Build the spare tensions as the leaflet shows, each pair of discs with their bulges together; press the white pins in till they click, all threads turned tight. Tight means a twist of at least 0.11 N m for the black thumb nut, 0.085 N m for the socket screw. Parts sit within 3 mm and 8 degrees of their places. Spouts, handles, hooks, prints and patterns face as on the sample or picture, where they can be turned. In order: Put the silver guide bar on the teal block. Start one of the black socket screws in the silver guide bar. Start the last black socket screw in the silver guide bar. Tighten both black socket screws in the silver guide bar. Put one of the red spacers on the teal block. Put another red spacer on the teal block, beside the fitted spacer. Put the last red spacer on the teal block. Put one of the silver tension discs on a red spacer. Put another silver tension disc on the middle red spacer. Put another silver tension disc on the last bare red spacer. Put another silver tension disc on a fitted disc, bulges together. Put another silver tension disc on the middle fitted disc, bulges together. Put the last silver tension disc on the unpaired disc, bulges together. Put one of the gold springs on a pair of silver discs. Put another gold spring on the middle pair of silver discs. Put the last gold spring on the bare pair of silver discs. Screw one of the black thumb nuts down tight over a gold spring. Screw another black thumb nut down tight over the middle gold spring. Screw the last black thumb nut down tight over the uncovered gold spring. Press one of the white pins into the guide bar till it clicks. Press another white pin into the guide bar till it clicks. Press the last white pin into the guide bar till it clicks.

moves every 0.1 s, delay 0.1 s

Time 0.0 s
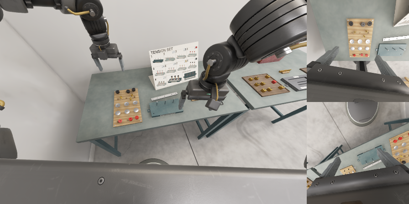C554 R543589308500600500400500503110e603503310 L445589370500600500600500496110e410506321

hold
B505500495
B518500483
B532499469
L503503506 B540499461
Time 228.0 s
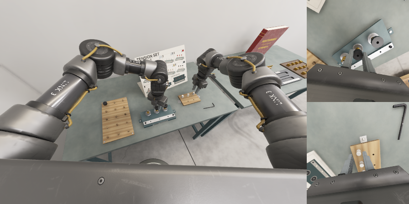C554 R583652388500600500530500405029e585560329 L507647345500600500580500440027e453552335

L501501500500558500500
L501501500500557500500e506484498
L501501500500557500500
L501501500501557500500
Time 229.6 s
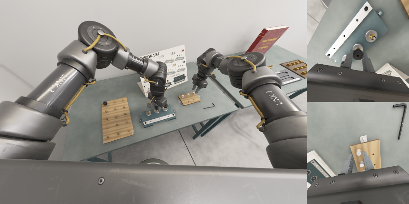C554 R583652388500600500530500405029e585560329 L507647345500600500433500574027e459540333

L502501500500558500500e500499500
L502501500500557500500e498504501
L502501500500557500500
L502501499501558500500e501502500
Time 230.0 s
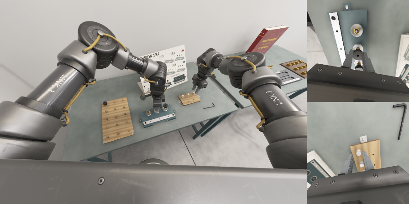C554 R583652388500600500530500405029e585560329 L507647345500600499509501600027e458540333

L501501499501558500500e498504501
L501501499500557500500e500501500
L501501499500554500500
L501501499500535500500
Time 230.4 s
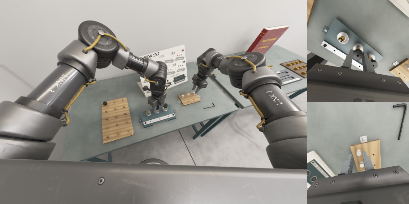C554 R583652388500600500530500405029e585560329 L507647344500600499580501560027e459540333

hold
hold
L501501499500500499500
hold
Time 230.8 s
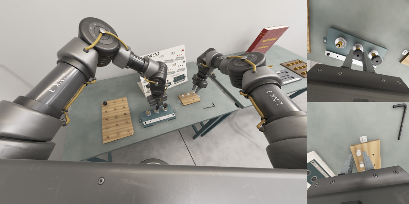C554 R583652388500600500530500405029e585560329 L507647345500600499591501542027e460538332

hold
L500500500500500500500
hold
hold
hold
L500500500500500500510
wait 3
